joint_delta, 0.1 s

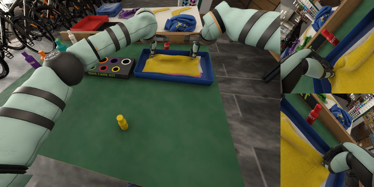R joints 117 42 -89 61 -120 73 -150, 757 -102 34, -7 1 -100, 100 0 -7, 0, tips 15 42 101, 20 54 105, 3 51 104. L joints 107 37 -67 58 84 -81 70, 773 92 33, 0 0 -100, -100 1 0, 0, tips 13 -32 106, 18 -43 106, 3 -40 106. Torso joints 81. Base. Camera 274 21 358, 58 20 -79, 21 -97 -9

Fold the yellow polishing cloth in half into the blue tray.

R501500500501500501500500t502519489i497482493m500491496 L500501500501500499500500t502477490i497515493m501509495 B500500500
